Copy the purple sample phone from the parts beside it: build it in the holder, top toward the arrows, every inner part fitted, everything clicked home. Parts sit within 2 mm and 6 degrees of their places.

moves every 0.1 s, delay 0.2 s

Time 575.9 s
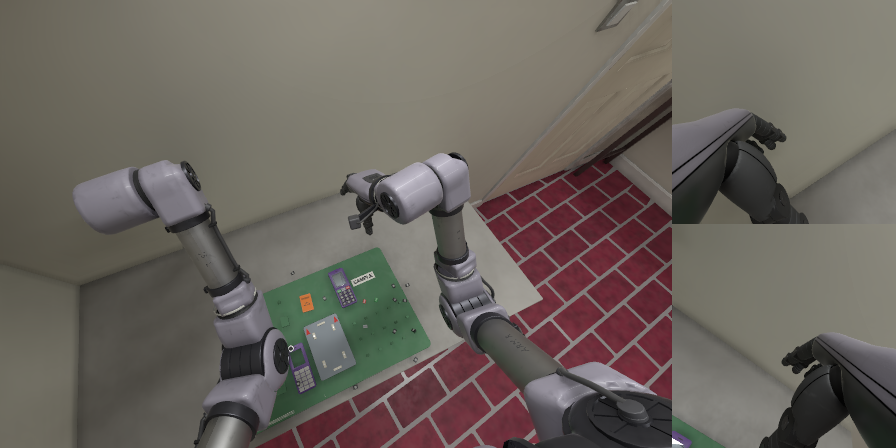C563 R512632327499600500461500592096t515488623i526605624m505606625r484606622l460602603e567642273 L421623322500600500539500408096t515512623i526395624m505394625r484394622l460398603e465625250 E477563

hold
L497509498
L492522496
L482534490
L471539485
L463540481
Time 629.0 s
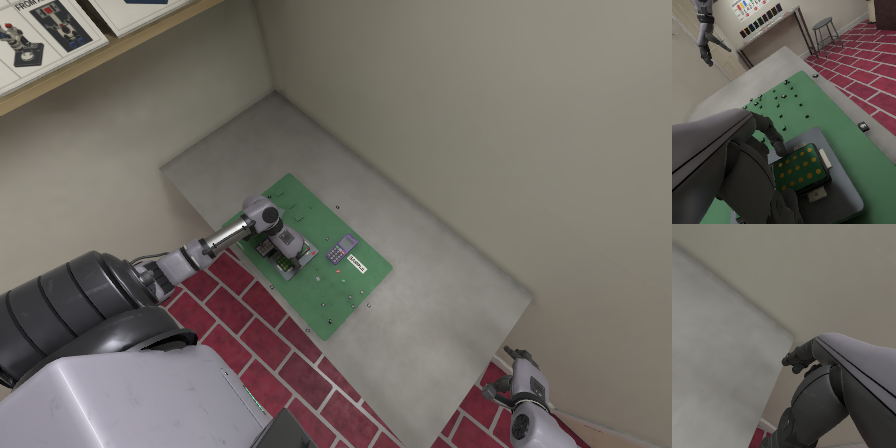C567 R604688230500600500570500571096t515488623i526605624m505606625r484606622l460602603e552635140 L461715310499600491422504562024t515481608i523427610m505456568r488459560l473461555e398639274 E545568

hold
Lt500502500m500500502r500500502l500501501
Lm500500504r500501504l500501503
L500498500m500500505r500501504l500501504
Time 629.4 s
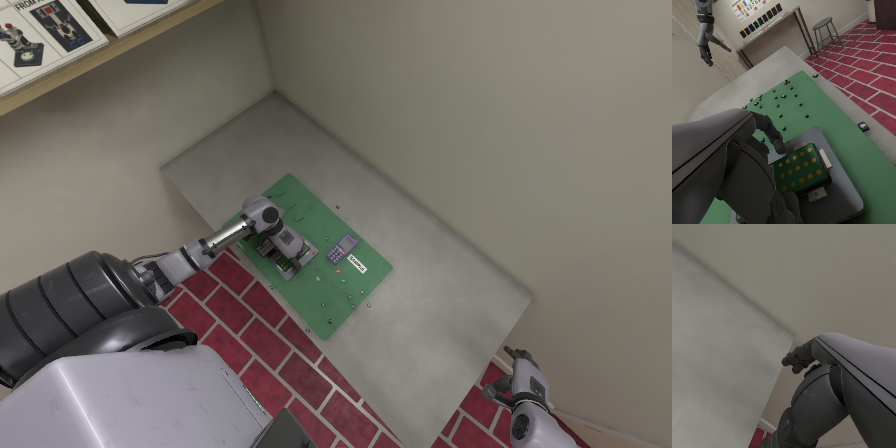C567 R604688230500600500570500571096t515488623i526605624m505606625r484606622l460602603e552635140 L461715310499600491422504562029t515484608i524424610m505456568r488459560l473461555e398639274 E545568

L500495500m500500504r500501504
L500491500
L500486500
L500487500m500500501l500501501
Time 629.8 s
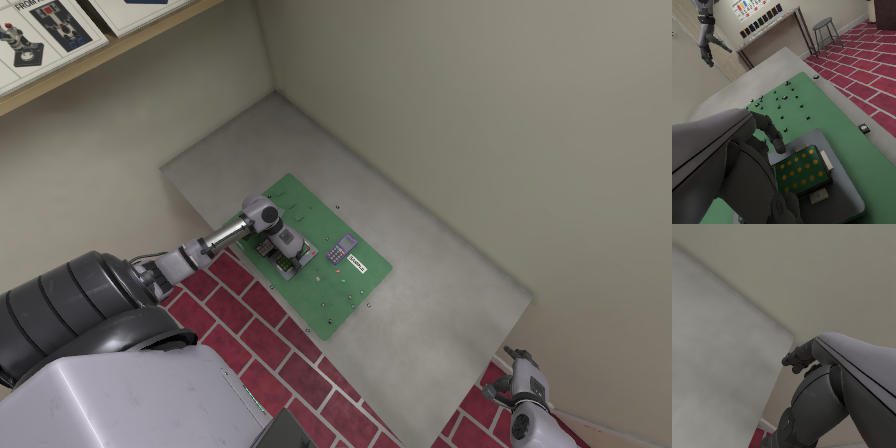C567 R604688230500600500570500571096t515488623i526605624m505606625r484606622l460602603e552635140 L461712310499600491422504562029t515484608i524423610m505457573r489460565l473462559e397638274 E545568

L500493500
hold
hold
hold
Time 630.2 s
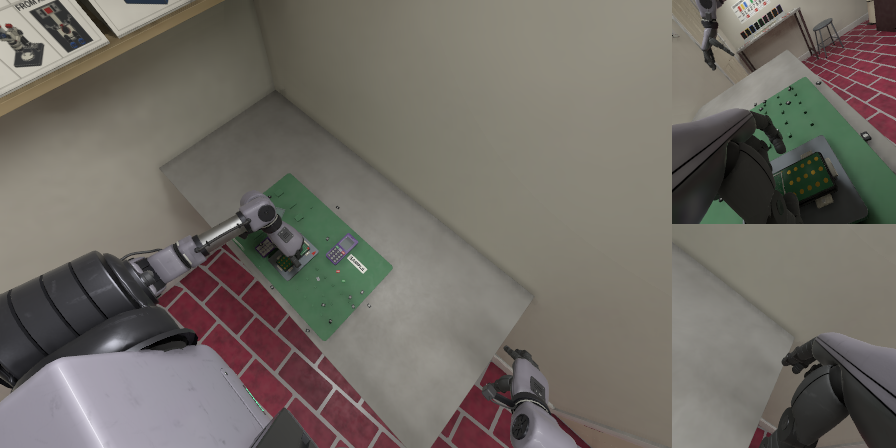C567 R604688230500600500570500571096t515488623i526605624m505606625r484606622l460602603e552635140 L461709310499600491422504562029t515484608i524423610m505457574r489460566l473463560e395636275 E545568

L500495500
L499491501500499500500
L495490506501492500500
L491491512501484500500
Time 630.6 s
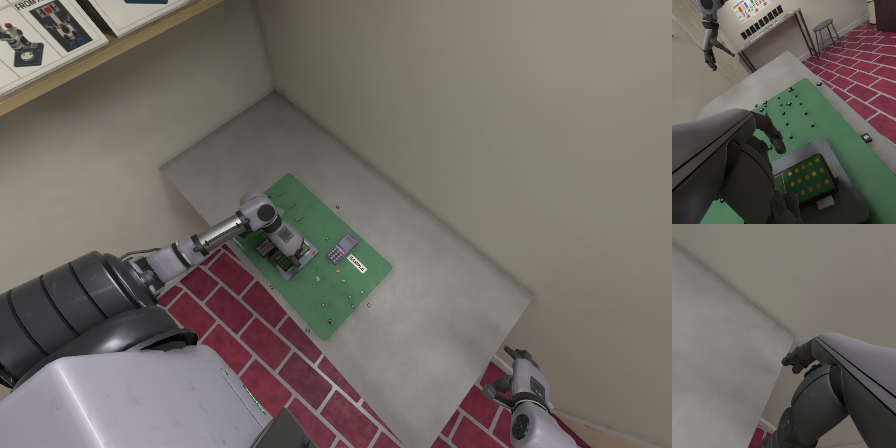C567 R604688230500600500570500571096t515488623i526605624m505606625r484606622l460602603e552635140 L461707310499600491421504562029t515484608i524423610m505457574r489460566l473463560e393635276 E545568

L487492517500476500500
L485494521500471500500
L482496523501467500500
L481498525501465500500
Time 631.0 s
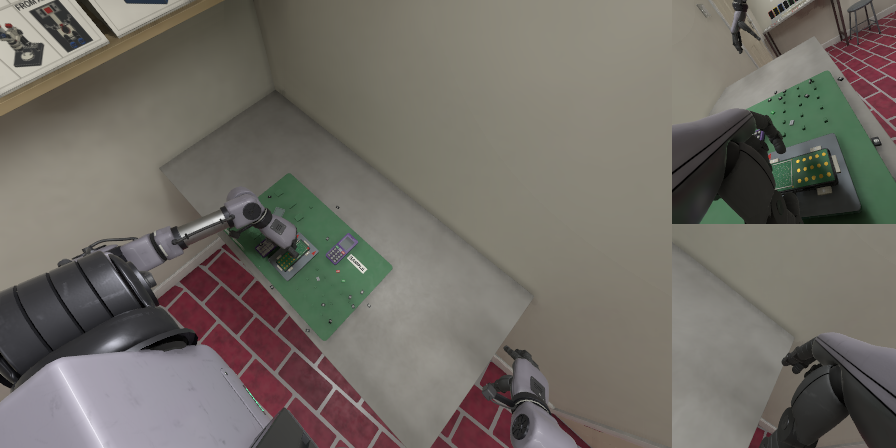C567 R604688230500600500570500571096t515488623i526605624m505606625r484606622l460602603e552635140 L456704317500600492406503534029t515484608i524423610m505457574r489460566l473463560e381624280 E545568

L481499525501464501500
L481499525501464501500
L482500525501464500500
L481501525501464500500
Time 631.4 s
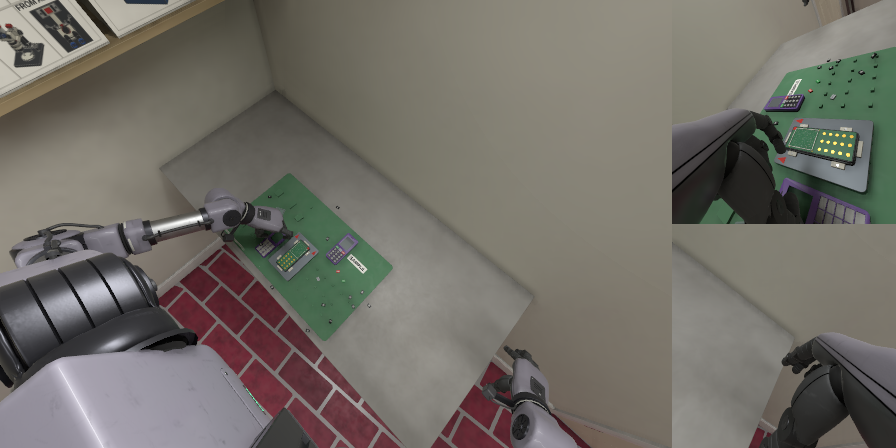C567 R604688230500600500570500571096t515488623i526605624m505606625r484606622l460602603e552635140 L448703328503600493402501482029t515484608i524423610m505457574r489460566l473463560e372613282 E545568

L482502524501464501500
L481504525501463501500
L481505525502464501500
L482507525502464501500
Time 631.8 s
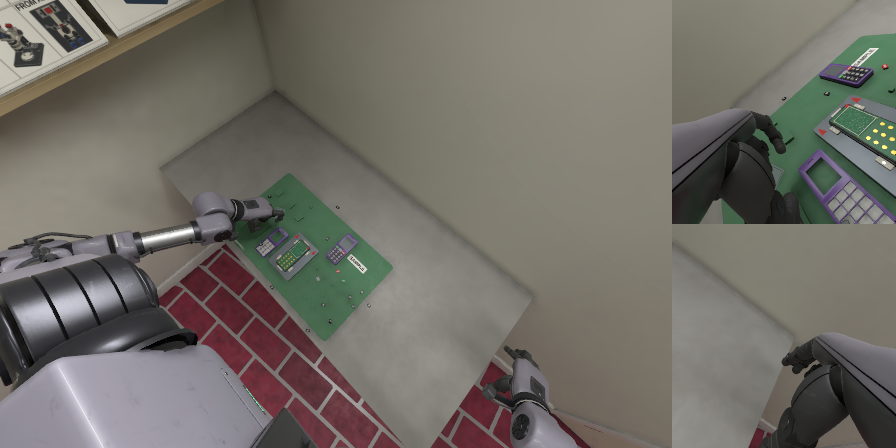C567 R604688230500600500570500571096t515488623i526605624m505606625r484606622l460602603e552635140 L441703338505600495424500435029t515484608i524423610m505457574r489460566l473463560e371614275 E545568

L484509523501467501500
L486510520501472501500
L488514516501478501500
L492516510500485501500
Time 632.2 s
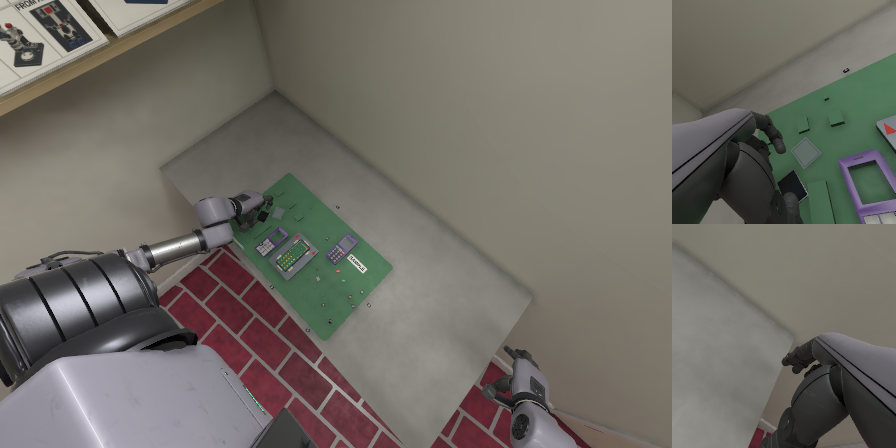C567 R604688230500600500570500571096t515488623i526605624m505606625r484606622l460602603e552635140 L434707348506600498461500408029t515484608i524423610m505457574r489460566l473463560e375621270 E545568

L496514505500491501500
L499508502
hold
hold
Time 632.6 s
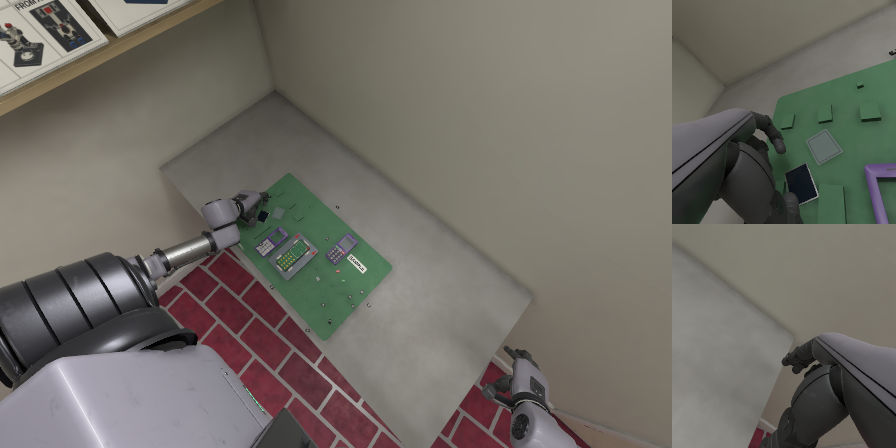C567 R604688230500600500570500571096t515488623i526605624m505606625r484606622l460602603e552635140 L432712351505600499475500403029t515484608i524423610m505457574r489460566l473463560e381627268 E545568

hold
L498509500
L496517500
L497517500
L499512500
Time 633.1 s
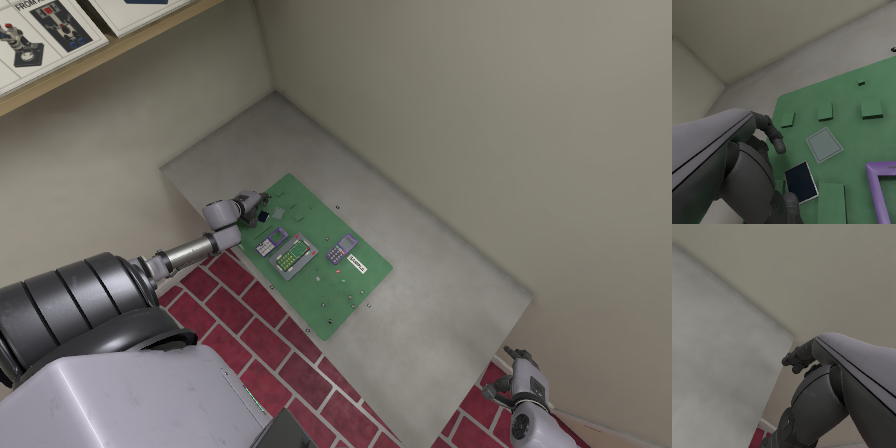C567 R604688230500600500570500571096t515488623i526605624m505606625r484606622l460602603e552635140 L431714351505600499475500403029t515484608i524423610m505457574r489460566l473463560e383629267 E545568

L500507501
L500504500
hold
L499501499
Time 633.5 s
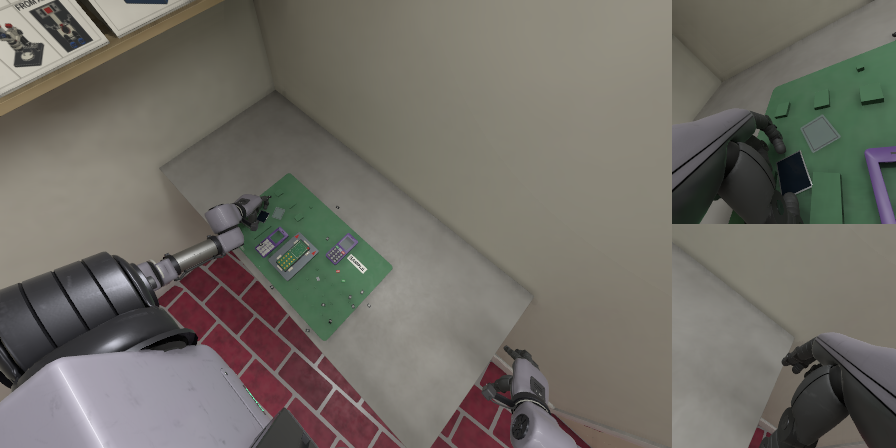C567 R604688230500600500570500571096t515488623i526605624m505606625r484606622l460602603e552635140 L431719351505600499475500403029t515484608i524423610m505457574r489460566l473463560e385632266 E545568

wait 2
Lt500497501i500504500
Lt500496501i499505500
Lt500496500
L500501500t500495500i499505500
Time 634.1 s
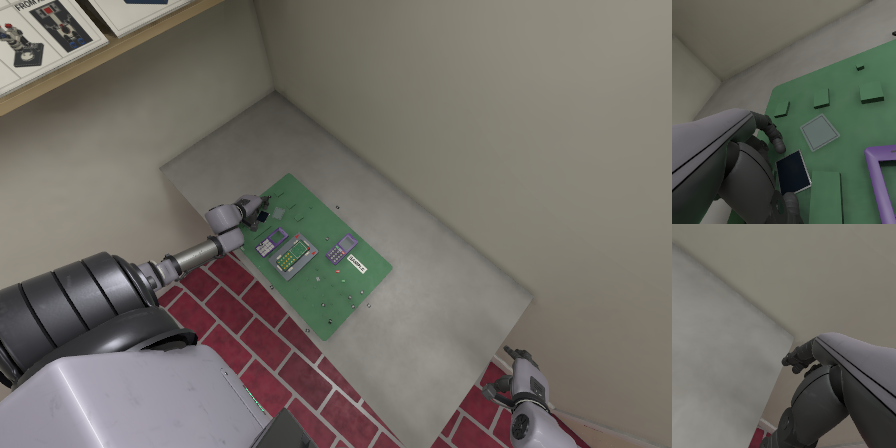C567 R604688230500600500570500571096t515488623i526605624m505606625r484606622l460602603e552635140 L430719351505600499475500403027t515482609i523425610m505457574r489460566l473463560e385632266 E545568

Lt500495500i500505500
Lt501500500i500501500
Lt501497499i500503499m500500499r500499499l500499499
Lt501496499i500504498m500500497r500500497l500500497
Lt500494499i500505499
Lm500500497r500500497l500500497
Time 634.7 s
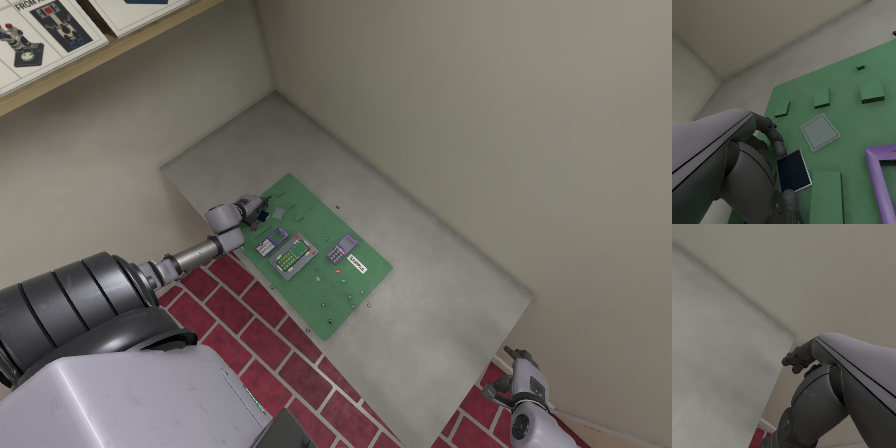C567 R604688230500600500570500571096t515488623i526605624m505606625r484606622l460602603e552635140 L430719351505600499475500403024t516481608i523428609m505456574r489460565l473462559e385632266 E545568

L500500501t500495499m500500497r500500497l500500498
L499498502m500500497l500500498
L500494502m500500497r500500497l500500498
L502485499500501500500t501494499m500500497l500499498
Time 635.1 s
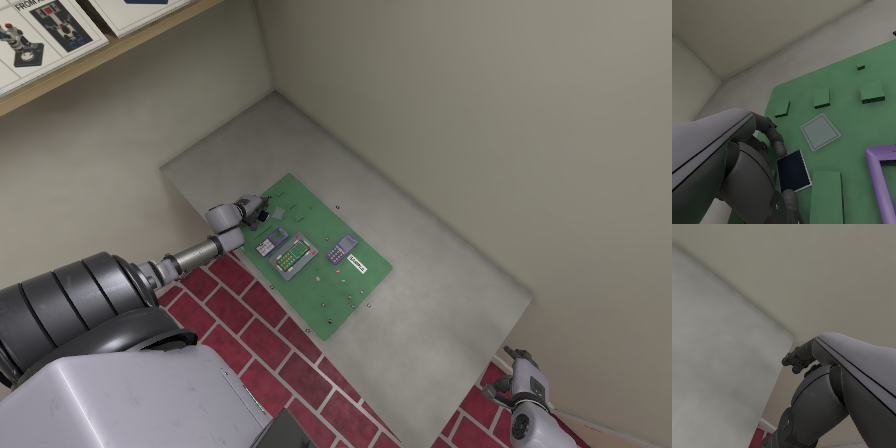C567 R604688230500600500570500571096t515488623i526605624m505606625r484606622l460602603e552635140 L430719351505600499475500403024t515481608i523429610m505456570r489460562l473462556e385632267 E545568

L504476496500502500500m500500497r500499498l500499498
L512472489500504500500
L523471479500507500500t501495499m500499498r500499499l500499499
L534475469500511500500
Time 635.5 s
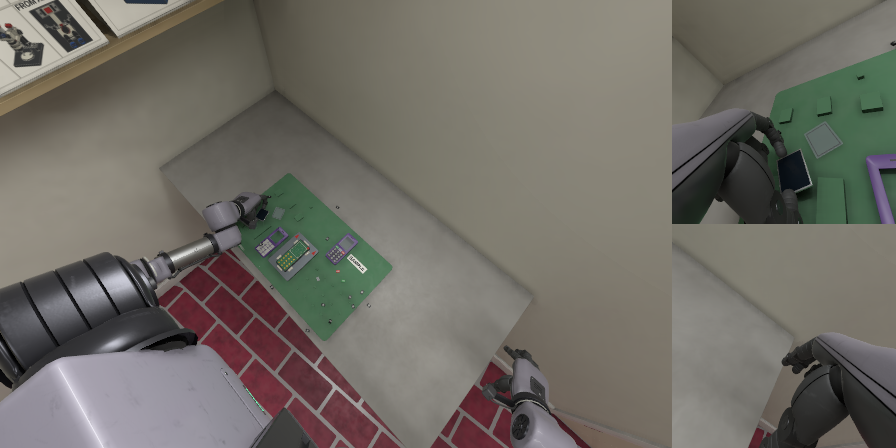C567 R603688230500600500570500571096t515488623i526605624m505606625r484606622l460602603e552635140 L431712350505600499473500404023t515480609i523428610m505456566r488459558l473462553e379626268 E545568

L539484464499513500500r500499499l500499499
L543492461499514499500
L545499459499515499500
L541505462500514500500
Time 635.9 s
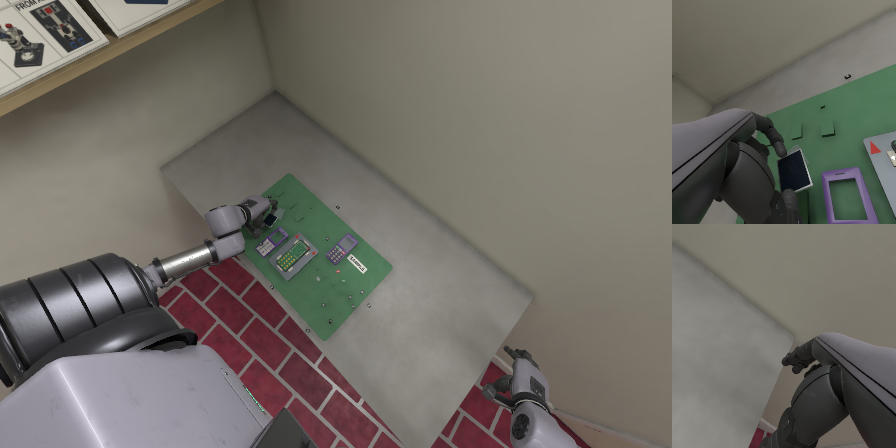C567 R604688230500600500570500571096t515488623i526605624m505606625r484606622l460602603e552635140 L446702337504600498458500409024t515481609i523428610m505455564r488458557l472461552e382629258 E545568

L537510467500512500500
L527515476499509499500
L518519484499506499500
L509519491
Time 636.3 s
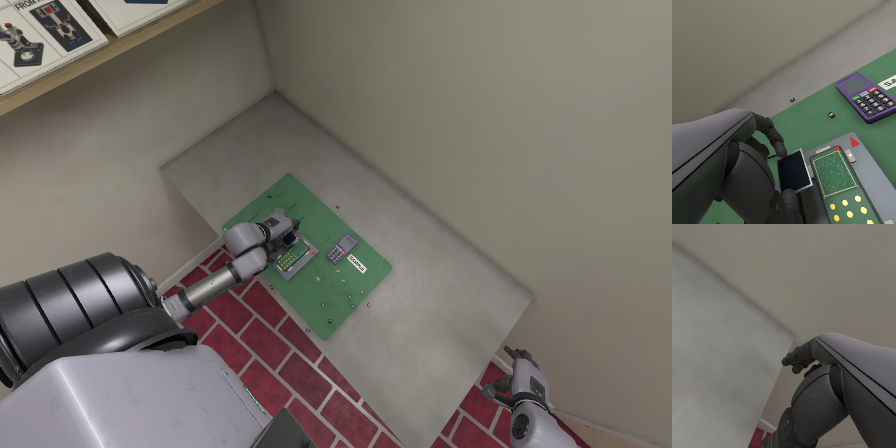C567 R604688230500600500570500571096t515488623i526605624m505606625r484606622l460602603e552635140 L463705322504600498442500419024t515481609i523428610m505455564r488458557l472461552e397639242 E545568

L503514497500501500500
L500509500
hold
hold
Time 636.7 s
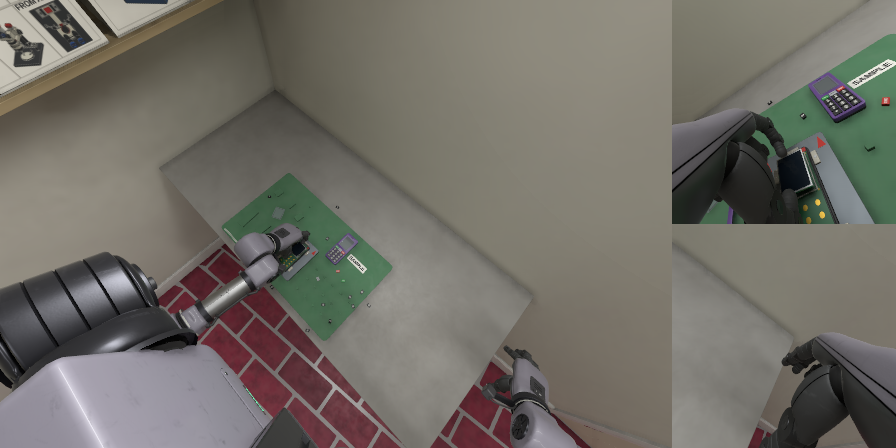C567 R604688230500600500570500571096t515488623i526605624m505606625r484606622l460602603e552635140 L466712319504600497438500421024t515481609i523428610m505455564r488458557l472461552e402641240 E545568

L500500500
hold
L500501500499499499500
L500502500500497498500
L500502501500497498500
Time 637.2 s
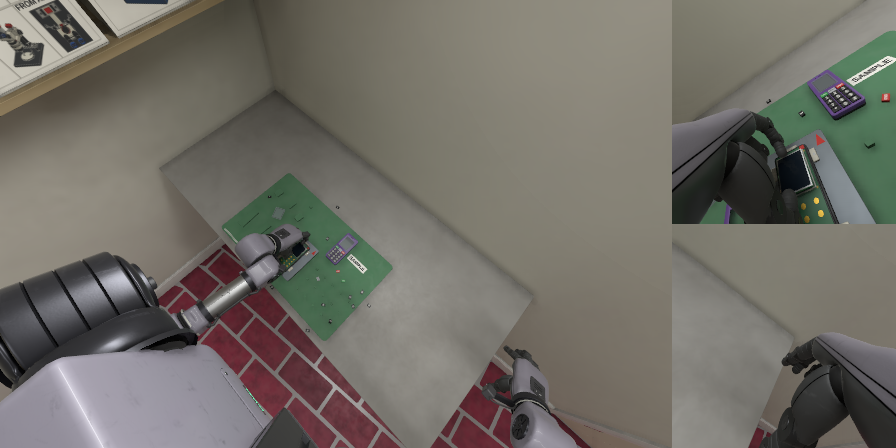C567 R604688230500600500570500571096t515488623i526605624m505606625r484606622l460602603e552635140 L466713319504600497439500421024t515481609i523428610m505455564r488458557l472461552e402641240 E545568

L500503500
hold
L500501500
hold
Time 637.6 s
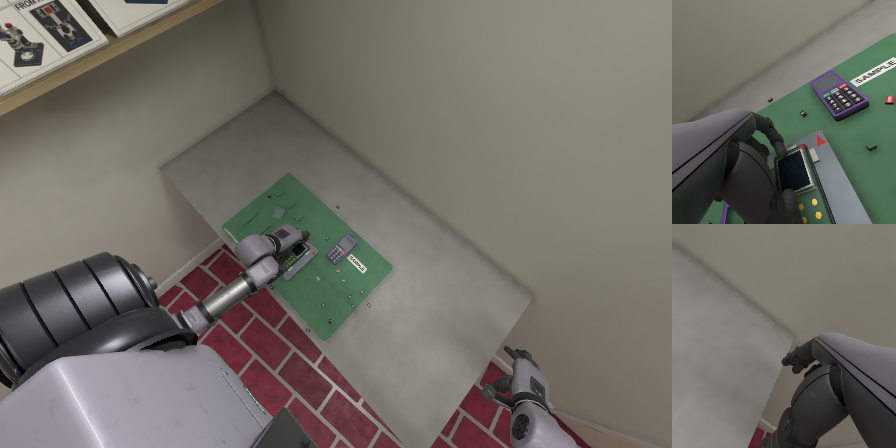C567 R604688230500600500570500571096t515488623i526605624m505606625r484606622l460602603e552635140 L466714319506600497441501419024t515481609i523428610m505455564r488458557l472461552e402641240 E545568

hold
hold
hold
L500501500
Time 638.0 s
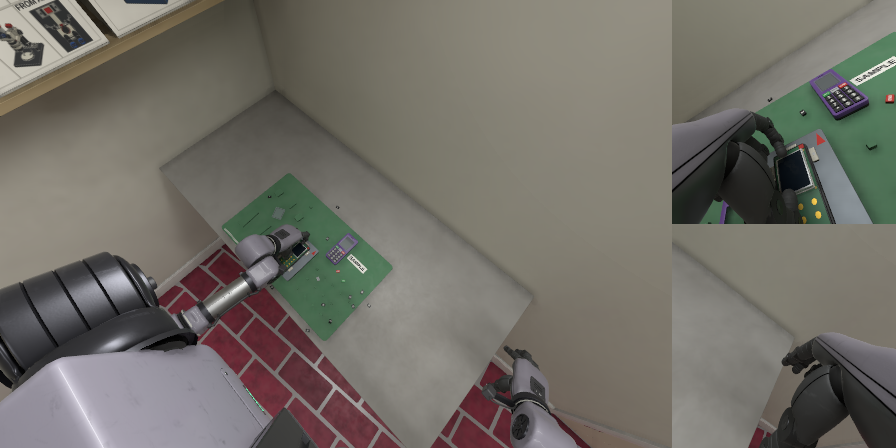C567 R604688230500600500570500571096t515488623i526605624m505606625r484606622l460602603e552635140 L466714319506600497441501419024t515481609i523428610m505455564r488458557l472461552e402641239 E545568

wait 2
Lt501496499i500504498
Lt500499500i500501500
Lt500501500i500499500
hold
Lt500502500i500498500
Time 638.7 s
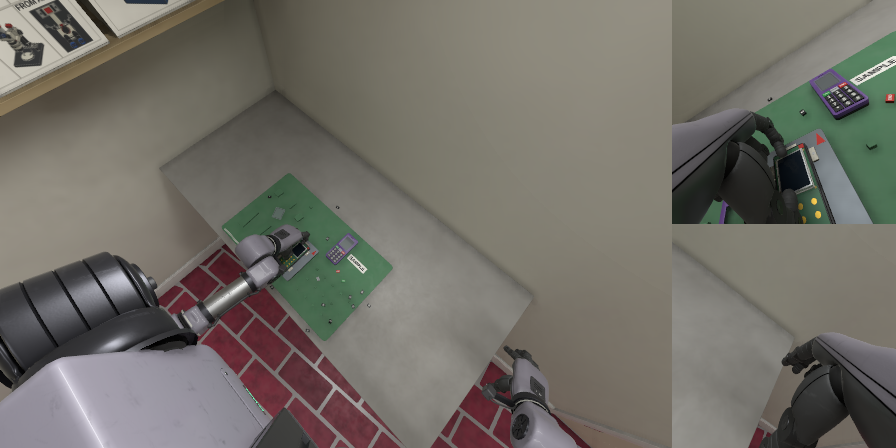C567 R604688230500600500570500571096t515488623i526605624m505606625r484606622l460602603e552635140 L466714319506600497441501419024t515481609i523428610m505455564r488458557l472461552e402641239 E545568

Lt500502500
Lt500504500i500496500
Lt500505500i500496500m500500501
Lt500502500m500501505r500501504l500501504
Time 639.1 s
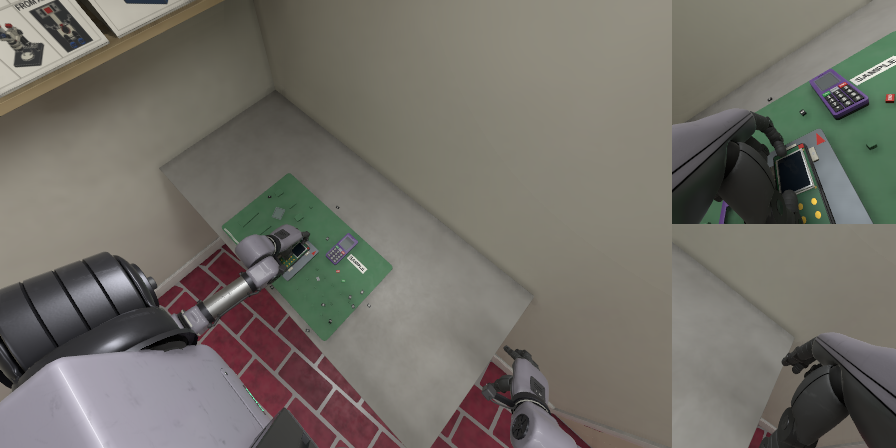C567 R604688230500600500570500571096t515488623i526605624m505606625r484606622l460602603e552635140 L466714319506600497441501419026t515482609i523427610m505455564r488458557l472461552e402641239 E545568

Lm500500506r500501505l500502505
Lt500499500m500500506r500501506l500502505
L500497500m500500505r500501505l500501504
L500493500
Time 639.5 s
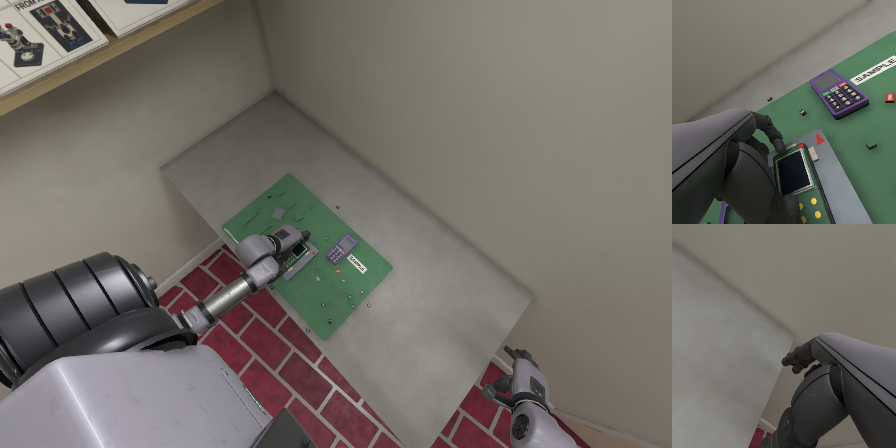C567 R604688230500600500570500571096t515488623i526605624m505606625r484606622l460602603e552635140 L466714319506600497441501419031t515485609i524423610m505456569r488459560l473462555e402641239 E545568

L499488500r500500502l500500502
L499485500m500500501r500500501
L500489500
hold
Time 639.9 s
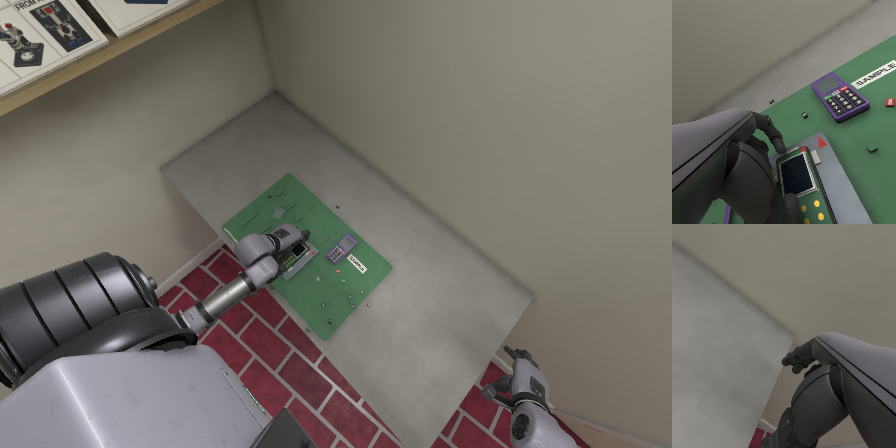C567 R604688230500600500570500571096t515488623i526605624m505606625r484606622l460602603e552635140 L466710319507600497441501419030t515485609i524423610m505456573r489460565l473463559e400640239 E545568

hold
hold
L500496500t500498500i500501500
L499492500500499500500t500495500i499504500
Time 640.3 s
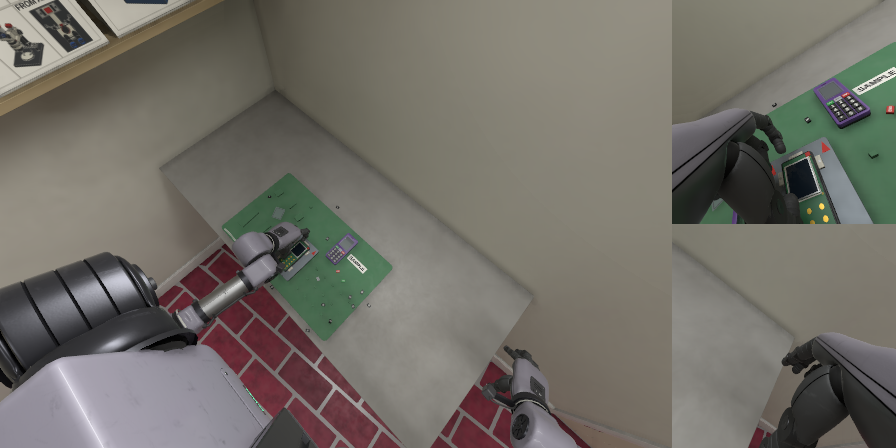C567 R604688230500600500570500571096t515488623i526605624m505606625r484606622l460602603e552635140 L466709319506600497441501419030t515485609i524423610m505456574r489460566l473463559e400640239 E545568

L494490501500493500500t500492500i499508500
L487490501500486501500t500490500i499510500
L481493501500480501500t500489500i499511500
L477496502500475500500i499506500
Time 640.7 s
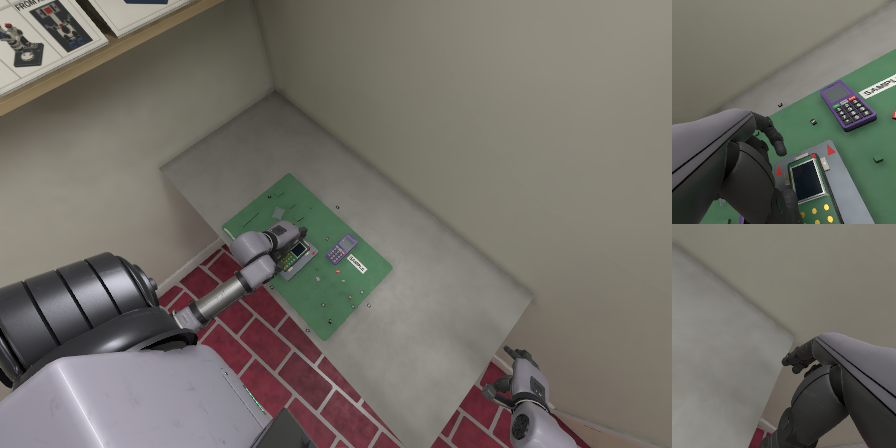C567 R604688230500600500570500571096t515488623i526605624m505606625r484606622l460602603e552635140 L463705319506600497450501414019t515477609i523430610m505456574r489460566l473463559e398639238 E545568

L474497503500471500500t500495500i499506500
L472498503500470501500t500497499i499504499
L472500503500469501500t500504500i500502499
L473501502500469501500t501502499i500505498m500500499r500500499l500500499
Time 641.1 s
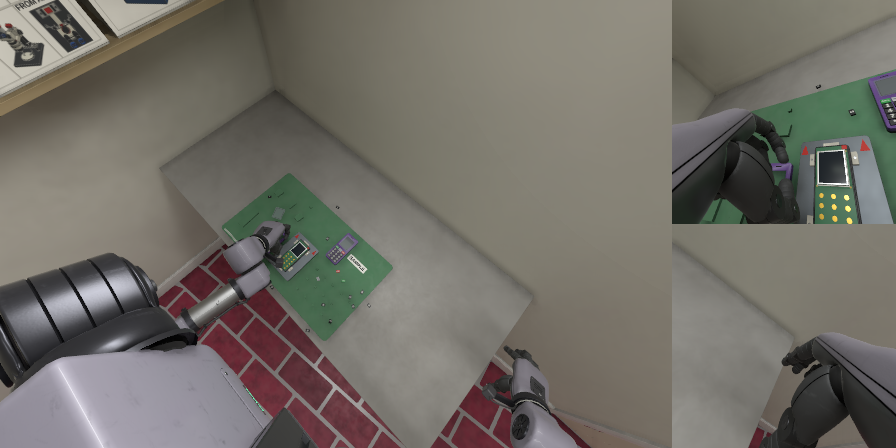C567 R604688230500600500570500571096t515488623i526605624m505606625r484606622l460602603e552635140 L453703320507600499487500401007t515469609i522439610m505456574r489460566l473463559e396637235 E545568

L472503502500469501500t500501500i500501500m500500501r500500501l500500501
L473504502500470501500t500496500l500500501
L475506503500473501500t500497500i500501500m500501500r500500501l500499500
L479507503499477501500t501495498i500504498m500500497r500500498l500500498
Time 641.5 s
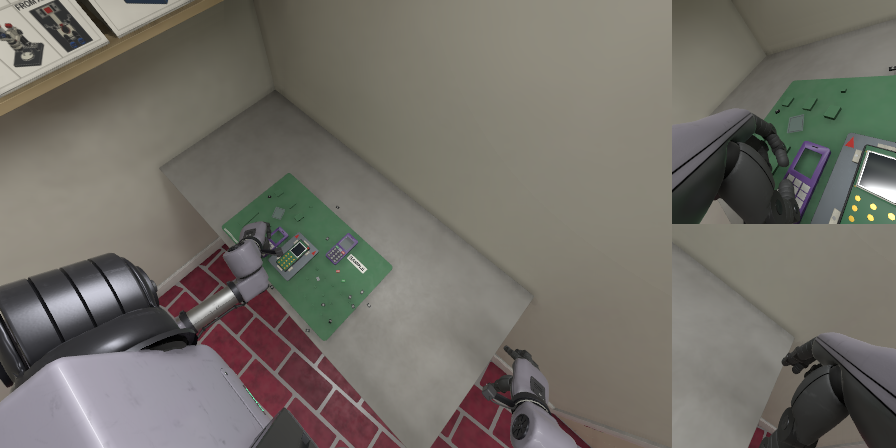C567 R604688230500600500570500571096t515488623i526605624m505606625r484606622l460602603e552635140 L442704321506600502526500403007t516471608i522442609m505456574r489460566l473463559e395636234 E545568

L484510502499482501500t500498500i500499500m500500499r500500499l500500499
L488512501500487501500i500498501m500500501
L494511500500493501500r500500501l500500501
L498507500
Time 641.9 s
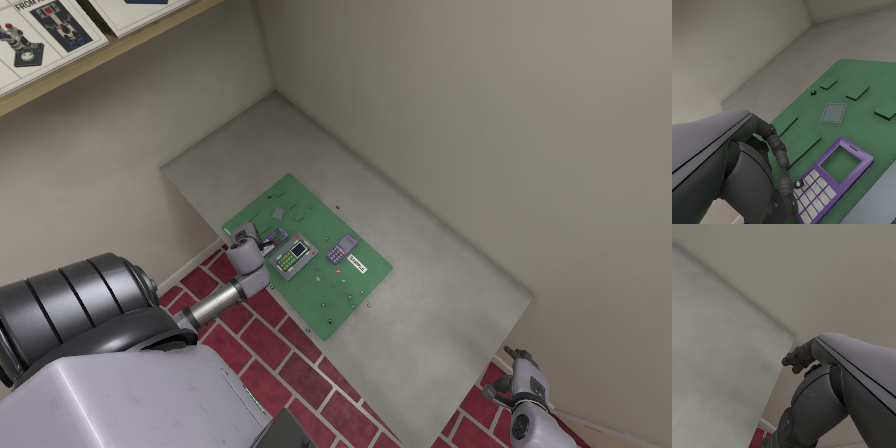C567 R604688230500600500570500571096t515488623i526605624m505606625r484606622l460602603e552635140 L434708322505600503556500417003t516466608i522441609m505456573r489460565l473463559e397638237 E545568

hold
hold
hold
L501509500
L501517500500501500500
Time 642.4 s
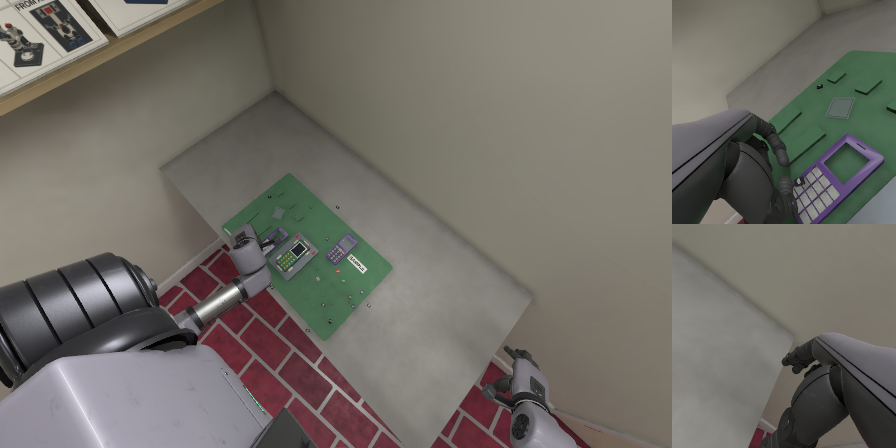C567 R604688230500600500570500571096t515488623i526605624m505606625r484606622l460602603e552635140 L433710322504600503558500418003t516466608i522441610m505457574r489460566l473462559e397638238 E545568

L501517499
L500513499
L500507500
hold
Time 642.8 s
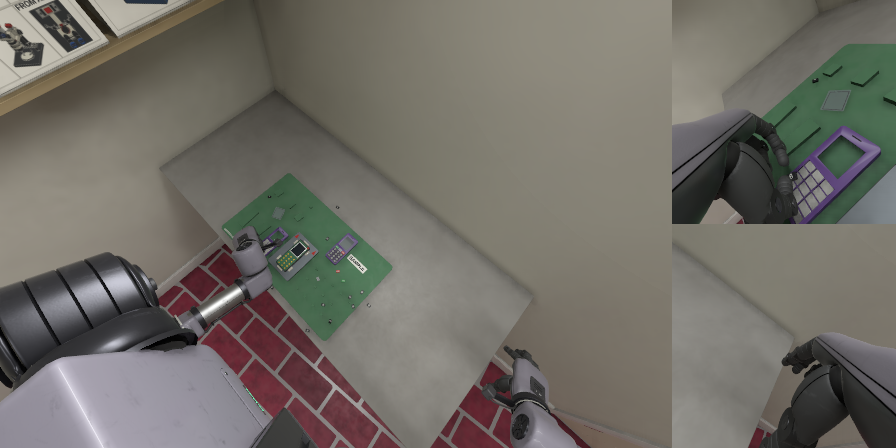C567 R604688230500600500570500571096t515488623i526605624m505606625r484606622l460602603e552635140 L433716322504600503557500418003t516466608i522441610m505457574r489460566l473462559e400640238 E545568

hold
L500500500
Lt500498500i500502500
Lt500495500i500505500
hold
Lt500496500i500505500
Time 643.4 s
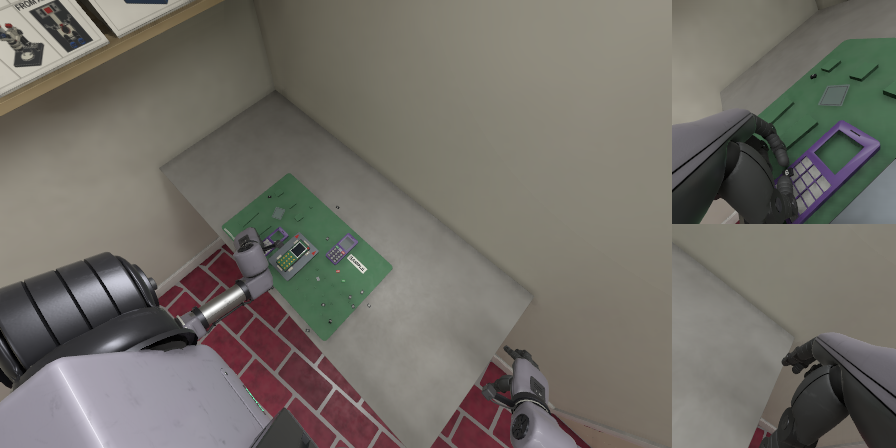C567 R604688230500600500570500571096t515488623i526605624m505606625r484606622l460602603e552635140 L433717322504600503557500418002t516466608i522442610m505457574r489460566l473462559e400640238 E545568

Lt499500500
Lt500499499i500503498m500500499r500500499
L500500500t501497498i500504497m500500497r500500497l500500497
L500496500
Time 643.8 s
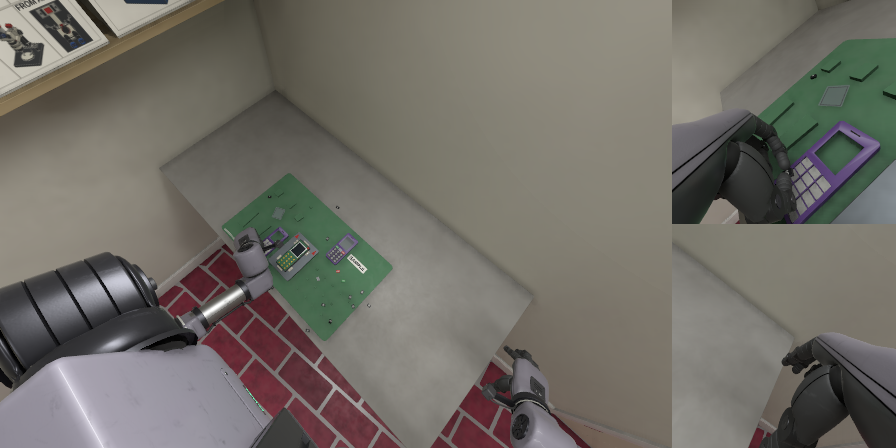C567 R604688230500600500570500571096t515488623i526605624m505606625r484606622l460602603e552635140 L433717322504600503557500418000t515463609i522445610m505457574r489460566l473462559e400640238 E545568

L499491500t501495498i500504498m500500497r500500497
L494484500m500500497r500500497l500500498
L487480499m500500497l500500498
L477489498m500500497r500500497l500500498
